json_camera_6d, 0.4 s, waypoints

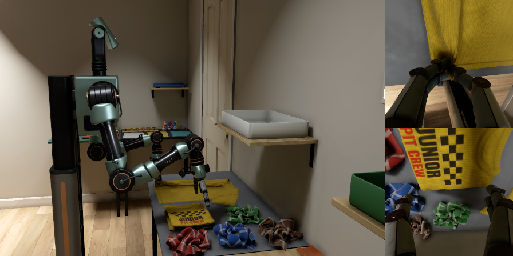R 44 287 1430, 16 96 22, -21 -19 96, 126, tips 0 -75 146, 12 74 147, -12 74 147. L -182 285 1833, 5 100 -3, 19 -4 -98, 0, tips 0 7 146, 12 -5 148, -12 -6 147. Base. Camera 1413, 1 -98 -18
{"right": {"position": [0.044, 0.287, 1.430], "rotation": [-0.964, 0.201, -0.177, -0.214, -0.186, 0.959], "gripper": 0.126, "thumb": [0.000, -0.075, 0.146], "index": [0.012, 0.074, 0.147], "middle": [-0.012, 0.074, 0.147]}, "left": {"position": [-0.182, 0.285, 1.833], "rotation": [0.981, -0.043, 0.187, 0.185, -0.039, -0.982], "gripper": 0.000, "thumb": [0.000, 0.007, 0.146], "index": [0.012, -0.005, 0.148], "middle": [-0.012, -0.006, 0.147]}, "base": [0.000, 0.000, 0.000]}

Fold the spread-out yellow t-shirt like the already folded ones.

{"right": {"position": [0.044, 0.287, 1.430], "rotation": [-0.964, 0.201, -0.177, -0.214, -0.185, 0.959], "gripper": 0.126, "thumb": [0.000, -0.075, 0.146], "index": [0.012, 0.074, 0.147], "middle": [-0.012, 0.074, 0.147]}, "left": {"position": [-0.180, 0.299, 1.834], "rotation": [0.977, -0.046, 0.210, 0.209, -0.030, -0.977], "gripper": 0.000, "thumb": [0.000, -0.021, 0.130], "index": [0.012, 0.019, 0.135], "middle": [-0.012, 0.015, 0.136]}, "base": [0.000, 0.000, 0.000]}
